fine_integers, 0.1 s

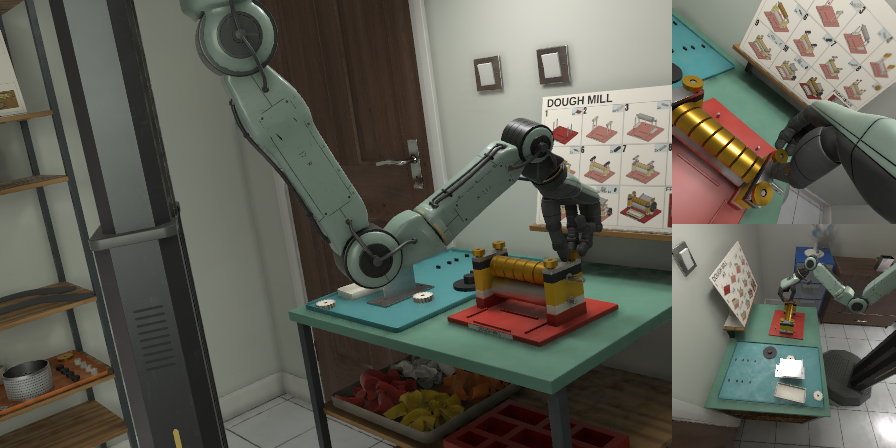R 644 97 909, 0 -1 -100, 87 48 0, 21, tips 19 35 148, 31 76 150, 8 76 150, -13 48 79. Base. Camera -1 -1158 1300, 16 97 -20, 97 -19 -16
64403,9680,90872,15914,27010,-138,2133,1939,3520,14845,3070,7565,14992,779,7561,14978,-1336,4820,7917,0,0,0

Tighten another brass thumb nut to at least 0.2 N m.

64392,9650,90832,15938,27006,-142,215,2294,6667,13635,2831,6041,14437,686,6086,14317,-1336,4821,7561,1,0,2
